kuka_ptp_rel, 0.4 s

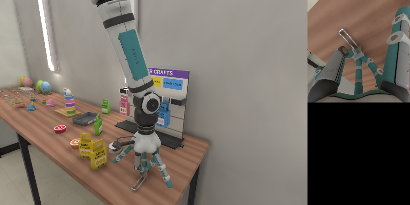R joints 19 47 112 0 21 -31, 505 -149 37, 0 0 -100, 98 22 0, 11, tips 0 -15 147, 108 -35 133, 7 11 146, -8 11 146, -110 -36 131. Torso joints 822. Base. Camera 176 -453 422, 73 61 -29, 65 -76 4

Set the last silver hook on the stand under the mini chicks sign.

PTP_REL {A1 -0.05, A2 -1.56, A3 0.61, A4 -0.01, A5 0.94, A6 0.05}
GRIP(0.0)
SET_thumb({thumb_x 0.0, thumb_y 2.8, thumb_z -2.2})
SET_index({index_x -6.1, index_y 2.1, index_z 5.2})
SET_middle({middle_x -1.1, middle_y -2.5, middle_z -2.0})
SET_ring({ring_x 1.3, ring_y -1.9, ring_z -1.3})
SET_little({little_x 6.7, little_y 2.2, little_z 5.1})
